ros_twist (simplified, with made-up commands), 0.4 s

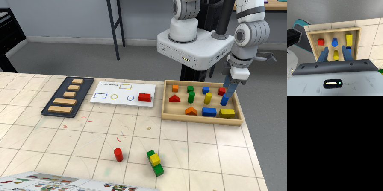R 287 385 94, 0 -1 -100, 79 61 -1, 45. Base. Camera 847 526 566, -47 -53 -71, -72 70 -4

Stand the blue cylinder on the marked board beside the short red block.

twist: {linear: {x: -0.005, y: 0.007, z: -0.010}, angular: {x: 0.00, y: 0.00, z: 0.00}}
gripper: {position: 0.045}
cmd_vel: {linear: {x: 0.000, y: 0.000}, angular: {z: 0.000}}
